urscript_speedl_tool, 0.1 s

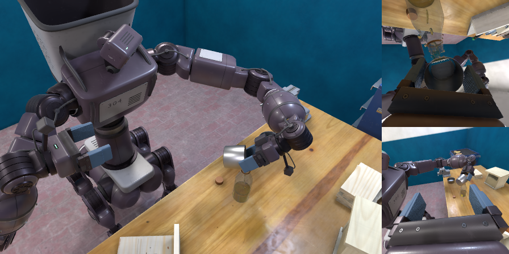R -223 476 468, 80 8 60, 60 -6 -79, 94. L 176 686 590, -80 60 -3, -27 -40 -87, 79. Camera 895, 0 68 74, 100 0 0

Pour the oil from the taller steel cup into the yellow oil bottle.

speedl(in_tool([0.000, 0.000, 0.000, 0.00, 0.00, 0.00]), a=5) # right
rq_move(0) # right
speedl(in_tool([0.007, 0.002, -0.005, -0.06, -0.13, -0.02]), a=5) # left
rq_move(81) # left
